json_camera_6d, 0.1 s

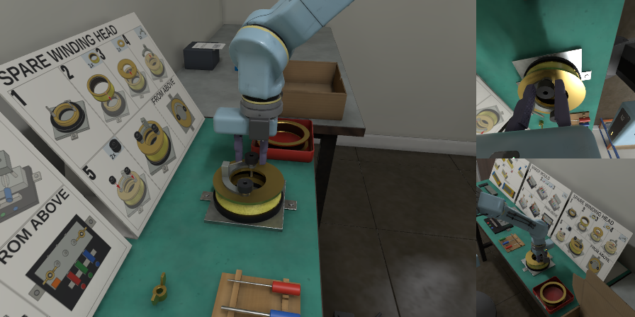R 39 -3 571, 1 83 55, 99 7 -11, 31. Camera 1171, -1 -83 -56
{"arm": {"position": [0.039, -0.003, 0.571], "rotation": [0.131, -0.550, 0.825, 0.991, 0.065, -0.114], "gripper": 0.031}}

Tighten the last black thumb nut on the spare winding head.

{"arm": {"position": [0.038, -0.003, 0.570], "rotation": [0.144, -0.549, 0.823, 0.990, 0.073, -0.125], "gripper": 0.000}}
